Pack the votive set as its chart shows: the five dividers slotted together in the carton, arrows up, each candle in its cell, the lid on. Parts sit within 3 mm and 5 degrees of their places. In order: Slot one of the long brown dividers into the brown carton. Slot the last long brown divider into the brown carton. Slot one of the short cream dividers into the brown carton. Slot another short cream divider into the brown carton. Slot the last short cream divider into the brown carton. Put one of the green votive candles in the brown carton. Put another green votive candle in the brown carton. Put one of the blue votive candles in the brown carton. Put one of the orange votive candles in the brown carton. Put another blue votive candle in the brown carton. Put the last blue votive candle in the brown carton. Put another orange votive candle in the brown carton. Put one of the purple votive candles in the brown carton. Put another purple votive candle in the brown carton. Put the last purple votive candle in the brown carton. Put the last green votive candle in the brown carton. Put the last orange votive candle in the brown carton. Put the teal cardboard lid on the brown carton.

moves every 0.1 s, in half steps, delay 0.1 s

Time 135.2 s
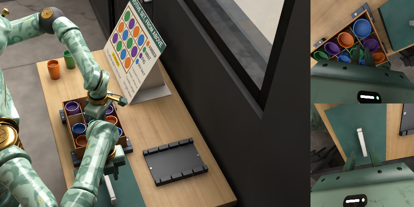C546 R466790447500600500594500533040e446739377 L456789508500600500457500410015e413716567

L464490596
L463496597
L463500600501500501500
L463502600
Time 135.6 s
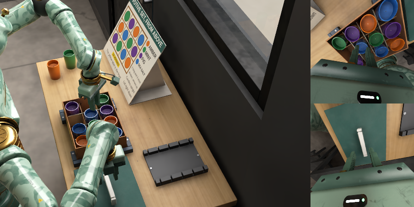C546 R466790447500600500594500533040e446739377 L449786529501600499457500410020e403713586

L464500599
L464500599
L464502599
L463502600
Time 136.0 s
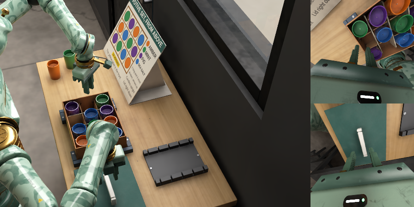C546 R466790447500600500594500533040e446739377 L440787553500600499457500410020e389715602

L463500600
L463500600
L464500599
L464502599500500500500
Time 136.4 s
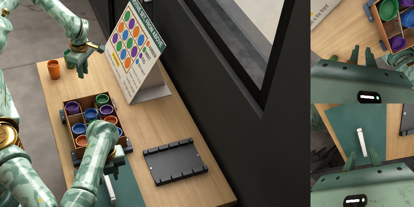C546 R466790447500600500594500533040e446739377 L433787571500600499457500410020e373718614

L464502599
L463500600
L464500599
L464500599
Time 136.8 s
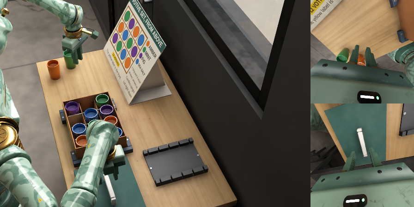C546 R466790447500600500594500533040e446739377 L425787593501600499457499410020e356723621

L466502597
L467504590
L471508580e459510505
L479514557
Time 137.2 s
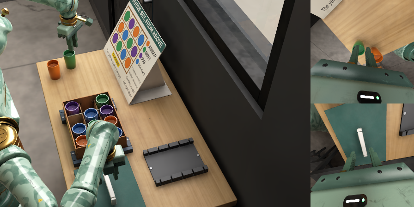C546 R466790448500600500594500533040e446738377 L417788615500600499457499410020e345727623

L488518533
L495514514
hold
L499498499501500499500
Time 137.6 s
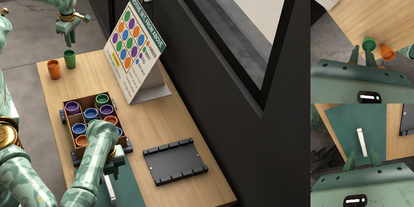C546 R466790448500600500594500533040e446738377 L416791619500600499457499410020e344728623

hold
hold
L500500500
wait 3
L500526497
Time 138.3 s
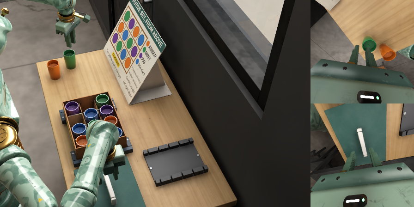C546 R466790447500600500594500533040e446738377 L416791619500600500457500410020e343728623

L501550496
L500552497
L499538499
L499520499
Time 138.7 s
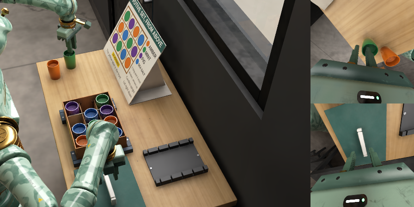C546 R466790448500600500594500533040e446738377 L416800619500600500457500410020e345732623

hold
hold
L499498499500500500480
hold
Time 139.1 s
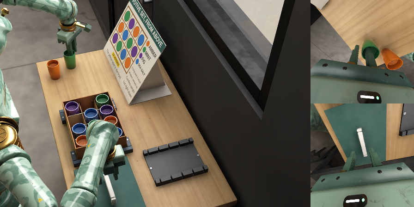C546 R466790447500600500594500533040e446738377 L416802618500600500457500410004e345732623

hold
hold
hold
hold
L499462501
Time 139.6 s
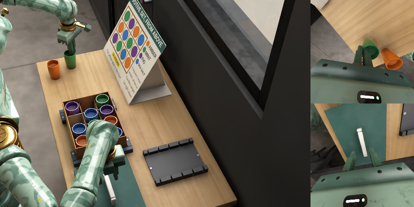C546 R466790447500600500594500533040e446738377 L416802618500600500457500410004e345732623

L499424501
L500400497
L500396489
L506412459
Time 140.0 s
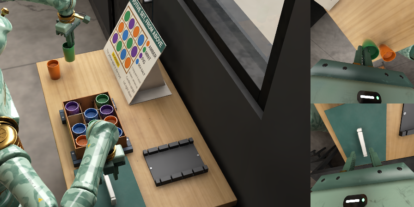C546 R466790447500600500594500533040e446738377 L416786618501600500457500410004e343726623

Re501500501 L514438425e524456489
L519468402e536460488
L520486395e546466486
L520496392
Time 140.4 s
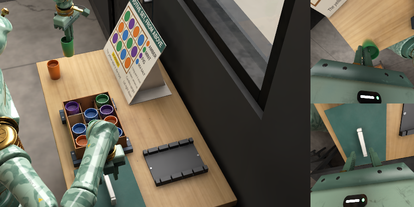C546 R466790447500600500594500533040e446738377 L419775602500600501457501410004e350718620

L520496389
L518498391499500501500
L520498392
L521498391
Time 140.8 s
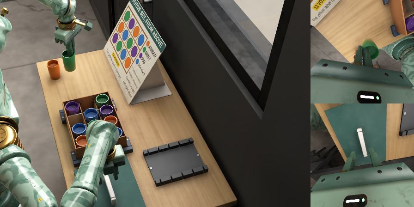C546 R466790448500600500594500533040e446738377 L424775579500600501457500410004e364711615

L521498391
L520498389
L520498389
L520496392
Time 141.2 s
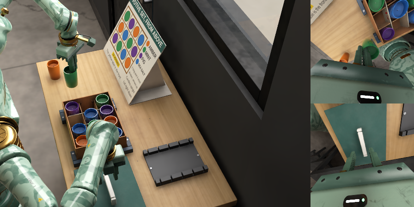C546 R466790447500600500594500533040e446738377 L430775552500600500457500410004e381706604

L520498392
L520502398
L517506409500500500500
L512512435
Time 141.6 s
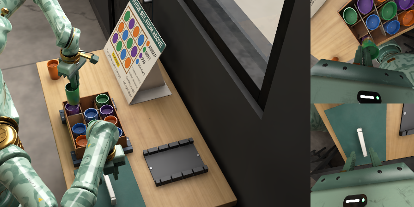C546 R466790447500600500594500533040e446738377 L434775533500600501457500410004e395702589

L506516459
L501510482
hold
L499498499
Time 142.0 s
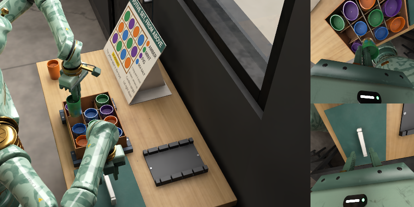C546 R466790447500600500594500533040e446738377 L435778525500600500457500410004e399703585

hold
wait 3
L497516497499500501500
L496536496497500500500
L496554496
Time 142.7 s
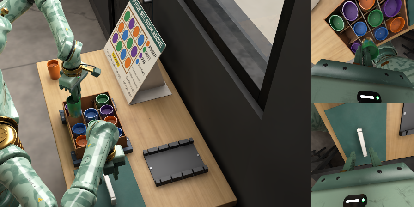C546 R466790447500600500594500533040e446738377 L435781525499600500457499410004e400706585

L499562499
L499560499
L499554501
L499544501
